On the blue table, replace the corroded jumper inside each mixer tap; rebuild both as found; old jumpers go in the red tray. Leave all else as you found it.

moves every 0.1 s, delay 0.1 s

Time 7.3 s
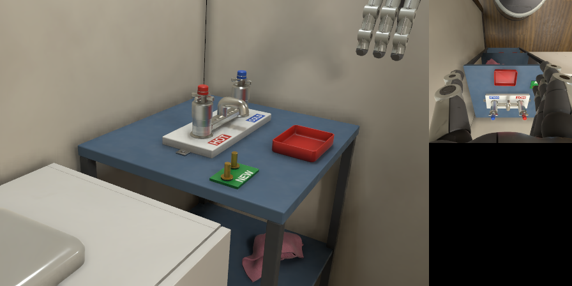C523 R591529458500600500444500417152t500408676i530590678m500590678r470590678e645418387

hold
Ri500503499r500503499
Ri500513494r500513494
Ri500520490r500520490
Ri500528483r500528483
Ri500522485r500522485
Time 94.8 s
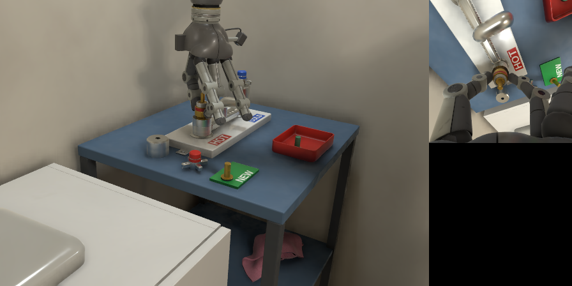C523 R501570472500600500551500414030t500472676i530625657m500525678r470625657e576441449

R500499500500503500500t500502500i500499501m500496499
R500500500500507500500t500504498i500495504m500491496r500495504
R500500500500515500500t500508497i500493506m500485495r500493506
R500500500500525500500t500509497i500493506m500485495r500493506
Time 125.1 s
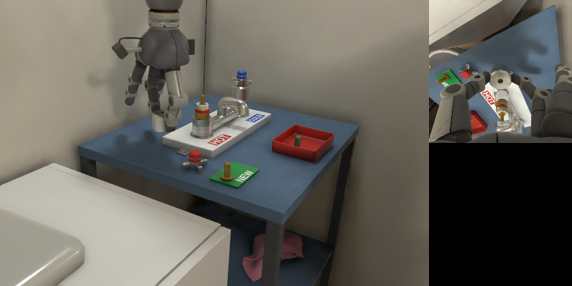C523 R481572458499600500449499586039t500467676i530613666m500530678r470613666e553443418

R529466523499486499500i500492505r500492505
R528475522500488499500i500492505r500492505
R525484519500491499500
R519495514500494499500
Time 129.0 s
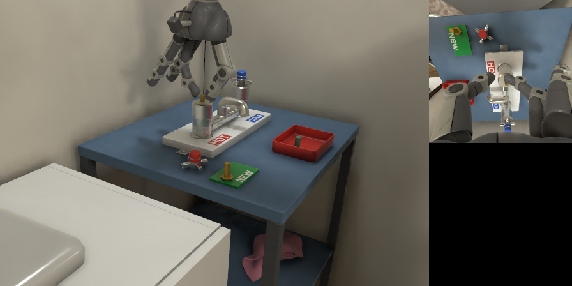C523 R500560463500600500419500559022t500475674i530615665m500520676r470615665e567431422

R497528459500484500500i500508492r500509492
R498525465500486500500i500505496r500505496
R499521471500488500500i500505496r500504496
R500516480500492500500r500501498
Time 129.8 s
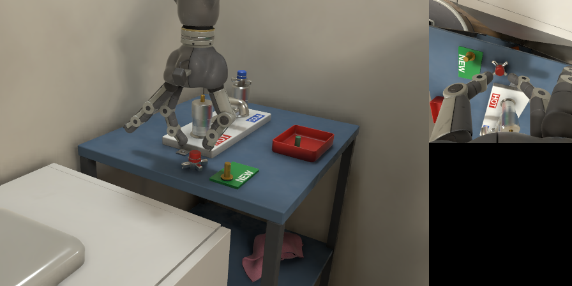C523 R498576441500600500406500533031t500472676i530623658m500526678r470625656e561434417

hold
hold
hold
R500501500
R500503500500499500500
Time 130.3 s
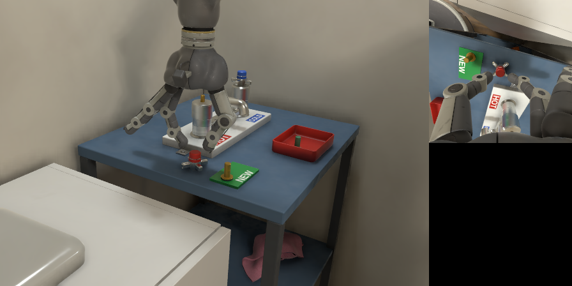C523 R498577440500600500406500533031t500472676i530623658m500526678r470625657e560434417

R500507501e495503498
R501510501500499500500
R500510500
R500508500
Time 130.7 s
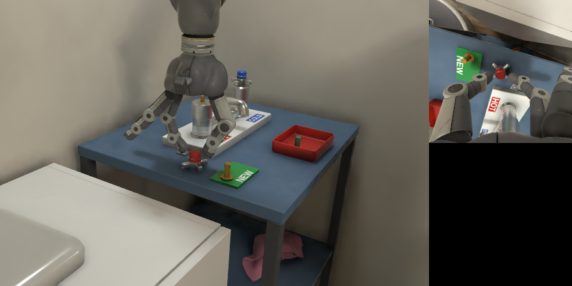C523 R498580440500600500405500532031t500472676i530623658m500526678r470625657e558436416

R500505500
R500503500
hold
hold
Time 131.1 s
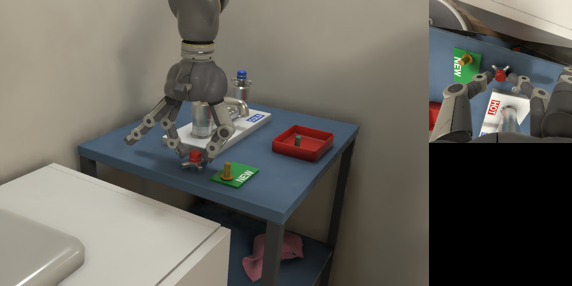C523 R498582440500600500405500532031t500472676i530623658m500526678r470625657e557437417

hold
R500500500500499500500t500505500m500495500
hold
Rt500505500m500495500
R499500499t500505500m500495500
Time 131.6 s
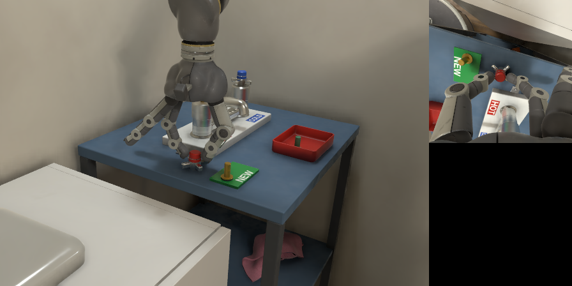C523 R498582440500600500405500531023t500475676i530623658m500522678r470625657e557437417

Rt500505500m500495500
R500499500t500501500m500498499
Rt500504498i500500499m500493497r500497502
R500497500t500507497i500496503m500487495r500493506
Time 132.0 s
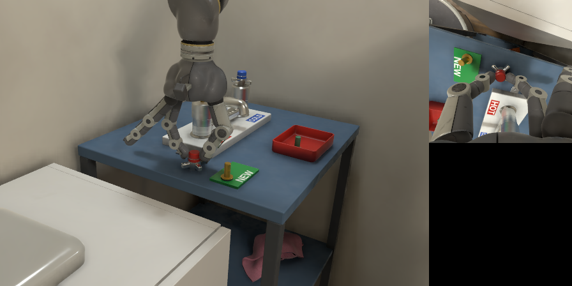C523 R498582440500600500405500531020t500477676i530623658m500521679r470625657e557437417

R500492500t500509496i500492506m500485494r500493506
R500487501500499500500i500493506r500492506
R501479505500495500500t500509497i500495503m500485495r500492506
R501472510500491500500i500498502r500492506
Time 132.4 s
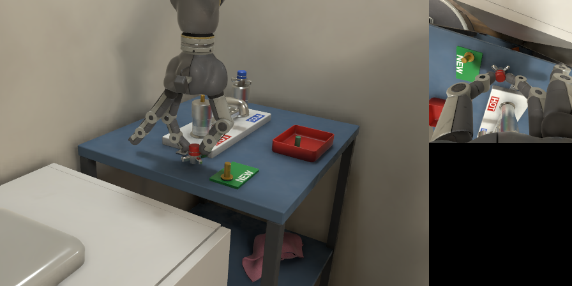C523 R498578441500600500404500529018t500478675i530611668m500519678r470616664e559436417

R501467516500487500500i500497502r500492505
R501466523500485500500i500493504r500492505
R501468529500484500500i500494503r500492505
R502472532500483500500i500496502m500485494r500492505
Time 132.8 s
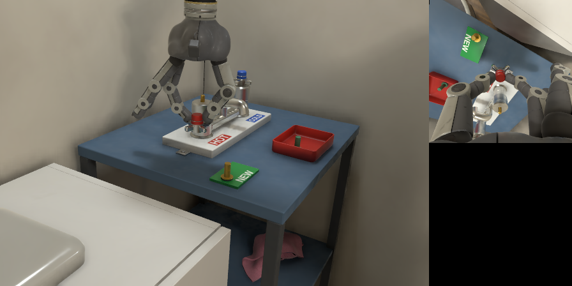C523 R498564449499600500400499509018t500478675i530606671m500519678r470606670e566430419

R502476534500484499500i500495502r500492504
R502480534500485499500i500494503r500495502
R501485531500487500500i500494503r500497501
R501489527500489500500i500494503r500496501
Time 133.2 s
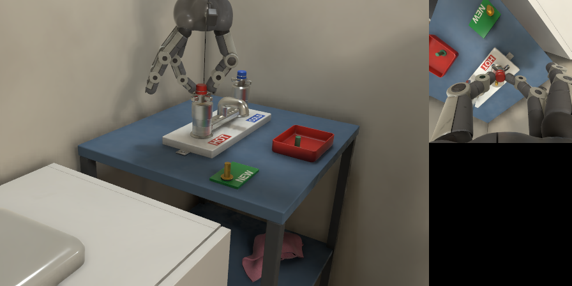C523 R500554464500600500401500485018t500478675i530599674m500519678r470598675e572429425

R501494521500493500500
R501499515
R501501509
R500502504
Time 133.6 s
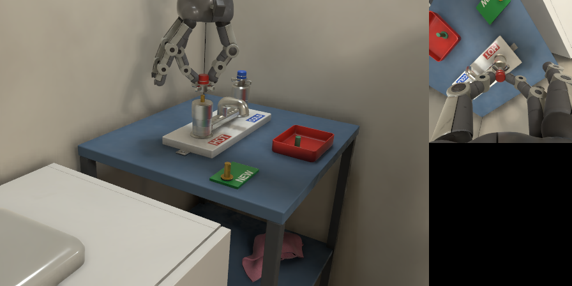C523 R500552472500600500403500477018t500478675i530595676m500519678r470594676e573430429

R500502501
hold
hold
hold
R500501500500499500500
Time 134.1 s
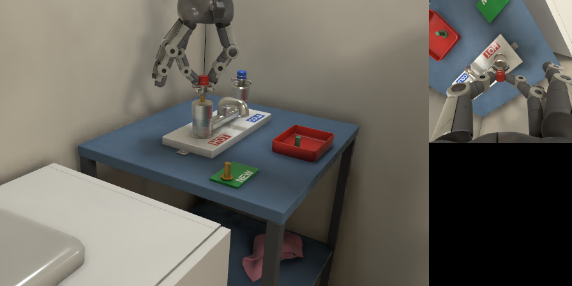C523 R500552472500600500403500477018t500478675i530595677m500519678r470594676e573430430

R500503501
R500506501
R500509500
R500510500
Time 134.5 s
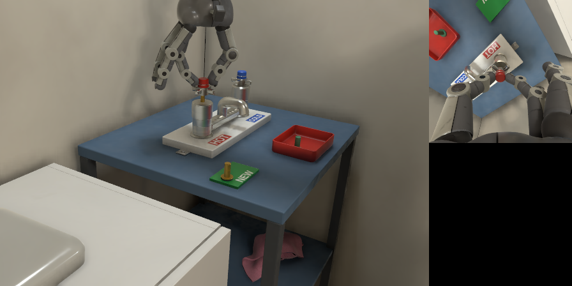C523 R500554473500600500403500476018t500478675i530595677m500519678r470594676e572431430

R500508500
R500505500
R500503500
hold
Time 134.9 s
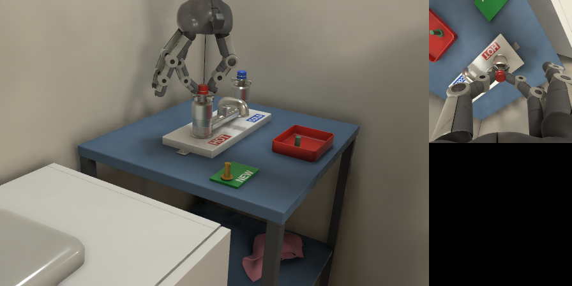C523 R500558473500600500403500476018t500478675i530595677m500519678r470594676e571433431

hold
R500502500t500519493i500505498m500472487r500505498
R500504500t500532484i500506497m500454472r500507497
R500507500t500539478i500503498m500446461r500504499
R500511500i500499500m500446461r500499501
R500514500i500497501r500496502
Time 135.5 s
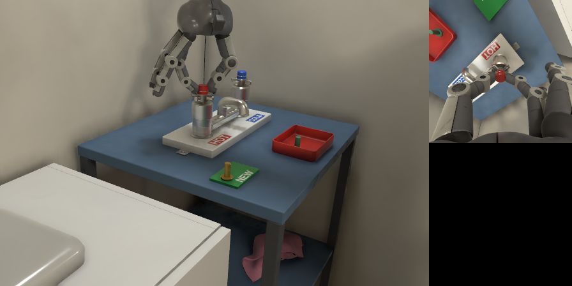C523 R500558473500600500403500476015t500480675i530599674m500518677r470600674e571433432

R500517499i500497501m500446462
R500518499
R500516499500500499500
R500512499
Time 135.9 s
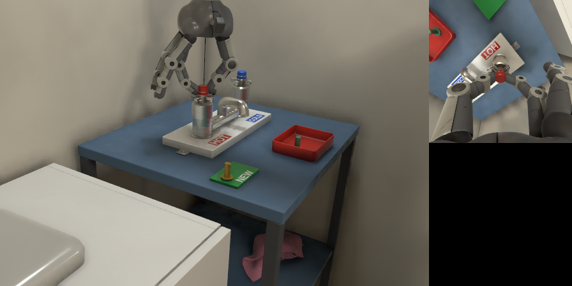C523 R500559473499600501403499476014t500480674i530596676m500518676r470596676e570433432

R500508499
R500505499
R500503499
R500502499
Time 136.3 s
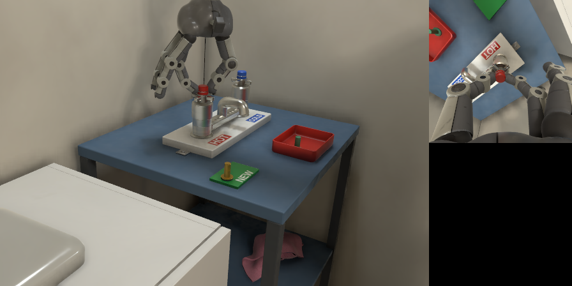C523 R500559473499600501403500476015t500480674i530595676m500517676r470596676e570433432

hold
R500502499
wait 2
R500500500t500534483i500497501m500452470r500497501
R500499500t500529486i500494503m500458476r500494503
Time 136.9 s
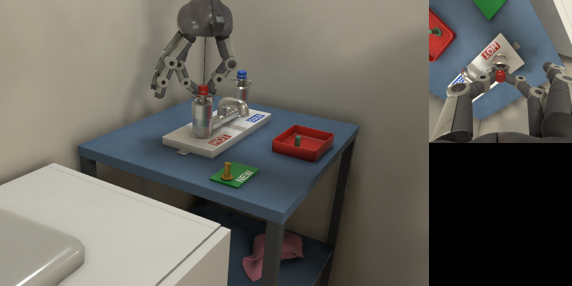C523 R500559473500600501403500476015t500479674i530595676m500517676r470596676e571433432

R500498500t500524490i500492503m500464482r500491504
R500497500t500519493i500492503m500471487r500491503
R500498500t500513495i500491503m500478491r500492503
R500497500t500508498m500487496r500494502
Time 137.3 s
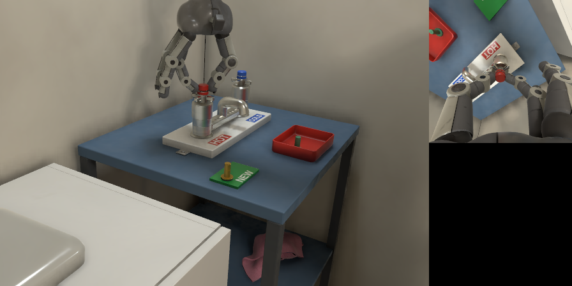C523 R500558473500600500403500476016t500479675i530587679m500518677r470586679e571433431

Rt500505499i500501500m500492498r500501500
Rt500501500i500510497m500498500r500509496
Ri500520492r500520491
Ri500523489r500523489
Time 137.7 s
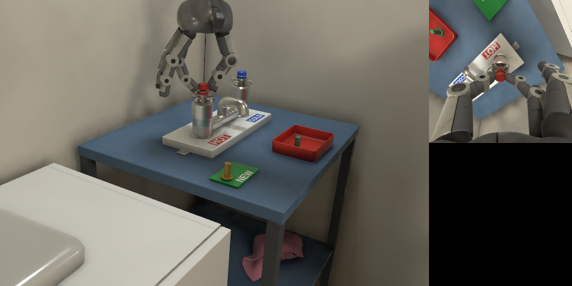C523 R500557473500600501403500476019t500477676i530589679m500520678r470588679e571432431

Ri500520489r500521489
Ri500514491r500514492
Rt500503499i500510494m500494498r500509494
Rt500509497i500504497m500486494r500503498
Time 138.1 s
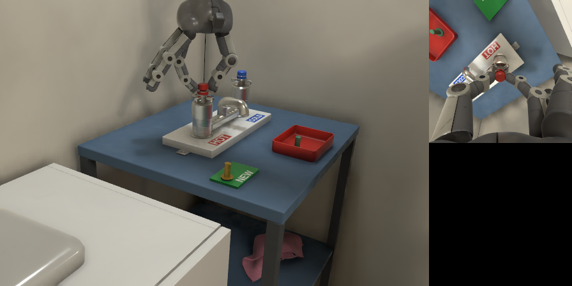C523 R500557473500600500403500476019t500477676i530612667m500520678r470613666e571432431

R500501500t500515494i500496503m500476489r500497502
R500503500t500520492i500496503m500471486r500492505
R500506500i500499501r500492505
R500508500i500501499r500492505
